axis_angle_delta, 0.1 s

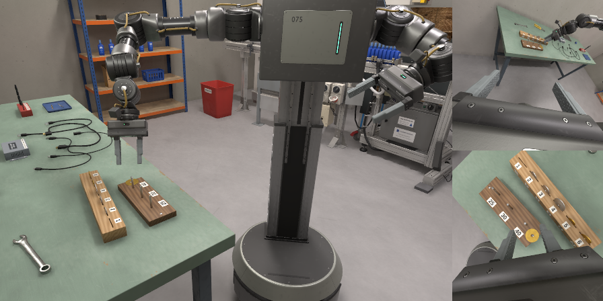R 461 -546 950, 46 11 -88, 25 -97 1, 49. L 437 103 1143, 17 -85 -50, -90 -34 27, 110. Camera 1251 -149 1375, -90 -12 -42, -13 99 0

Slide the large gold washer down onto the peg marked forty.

right position: -0.2 -0.1 -1.0; rotation: -0.19 0.98 0.06 8.5
left position: 0.0 0.0 0.0
